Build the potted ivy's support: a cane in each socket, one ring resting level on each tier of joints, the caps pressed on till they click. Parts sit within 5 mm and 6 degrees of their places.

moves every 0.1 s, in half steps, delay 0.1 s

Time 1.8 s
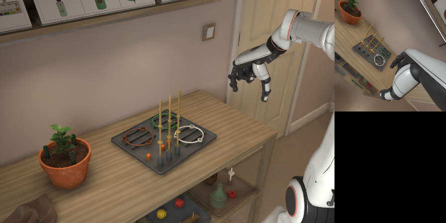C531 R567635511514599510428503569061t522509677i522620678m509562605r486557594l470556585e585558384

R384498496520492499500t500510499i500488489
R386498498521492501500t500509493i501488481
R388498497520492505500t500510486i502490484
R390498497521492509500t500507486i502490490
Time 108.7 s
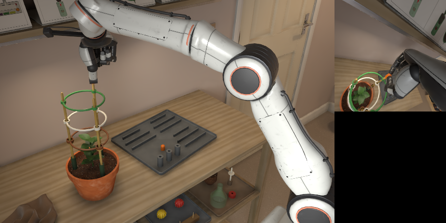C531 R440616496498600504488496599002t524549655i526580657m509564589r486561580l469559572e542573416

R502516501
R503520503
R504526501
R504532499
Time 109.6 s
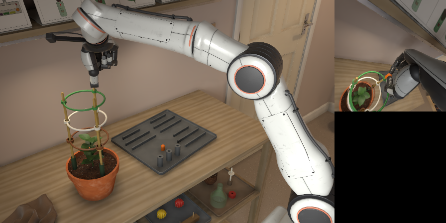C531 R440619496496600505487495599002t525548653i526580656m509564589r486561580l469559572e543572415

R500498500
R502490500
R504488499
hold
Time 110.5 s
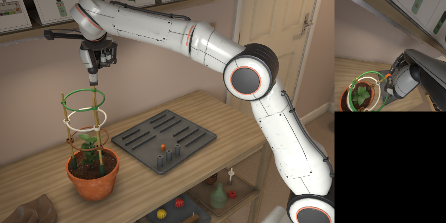C531 R440617496498600504487496599002t525549655i526579657m509564589r486561580l469559572e542573416

R504488501t500498500
R509474502t500498500i500502500
R519470503500502500500t500497500i499503500m500500501r500500501l500500501
R544492510500504500500t500493500i499510500m500499507r500500504l501497504
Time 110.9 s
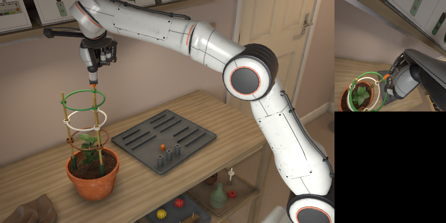C531 R440615496498600504487496599004t524547655i526581657m509564589r486561580l469559572e542573416

R566522518500506500500t499488501i498514500m500497510r500499506l501497508
R579548526500510500500i498513499m500498511r500495507l501498505
R582562529502512500500t499495500m499500508r500497507
R574576533502512500500t500500499m499501506r500498506l500500502
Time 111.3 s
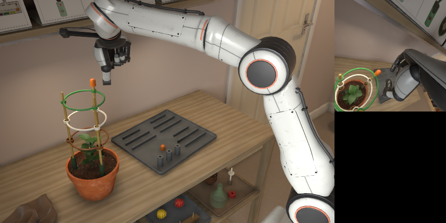C531 R452619500498600504492496600020t524536656i524595657m509561599r486559586l469556579e550568414

R567582537502512500500r500501505
R559588539502512500500m500500502r500500503l501500502
R555588538502510500500r500500502l501500502
R551590539501512498500l501500502
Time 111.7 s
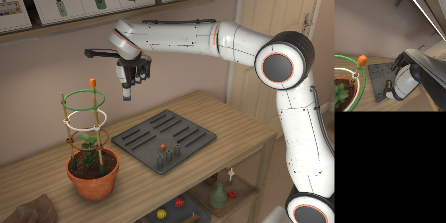C531 R466637508498600505501495600023t524536655i524598656m508562605r486557593l469556581e557565413

R547588538502512500500l500500503
R545592538502510500500
R545592538502510500500
R545590538502512500500
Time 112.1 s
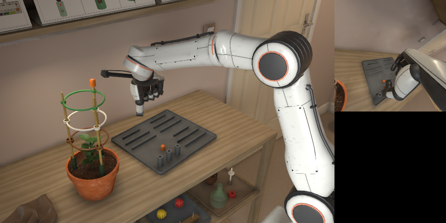C531 R476657517499600505509495599022t524536655i524598656m509562605r486557594l469556584e557566417

R545592538504512499500
R543592539504510499500
R543592539502510500500
R543590539502512500500
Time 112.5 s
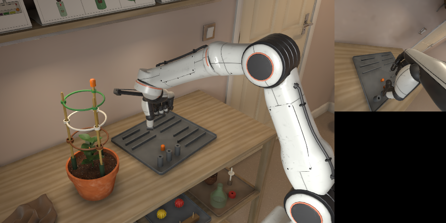C531 R486678526500600506517494598022t524536655i524598656m509562605r486557594l469556584e553570425

R543592539504512501500
R535590532504510501500
R527582524
R514558513502504500500
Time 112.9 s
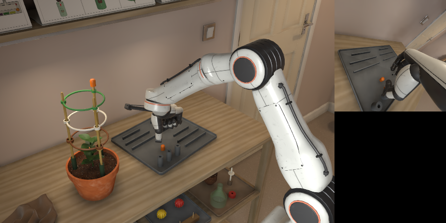C531 R495698534501600507525493597022t524536655i524598656m509562605r486557594l469556584e548577434

R505536505
R500514502
R502504500
hold
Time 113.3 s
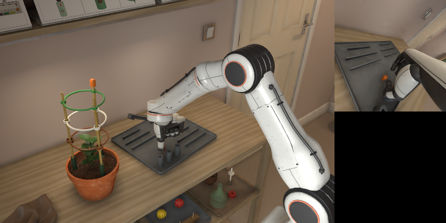C531 R496708536501600507527493596022t524536655i524598656m509562605r486557594l469556584e546581438

hold
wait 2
R500498498
hold
hold
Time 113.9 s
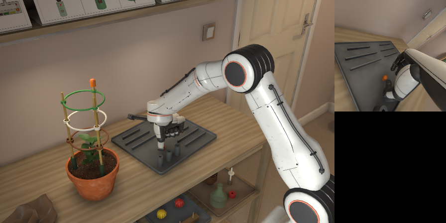C531 R496708536501600508526492596022t524536655i524598656m509562605r486557594l469556584e545581438

hold
R499510496502500500500t501505500i501495500
R496522493
R498526492i500495500
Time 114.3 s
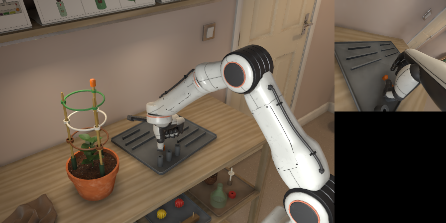C531 R496710535502600508526492596019t524538655i524595656m509562605r486557594l469556584e545581438

R501522496t500502500i500495500
R501518498i501495500
R500512500500500500500t500502500i501495500
R500504500t500503500i501495500
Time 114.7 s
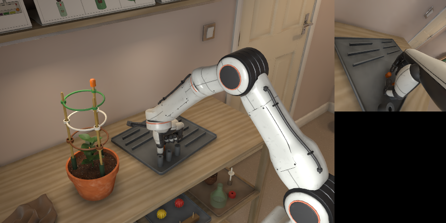C531 R496714535502600508527492596013t525542655i525590657m509562605r486557594l469556584e543584440

Rt500503500i500495500
Rt500503500i500495500
Rt500504500i500495500
Ri501495500
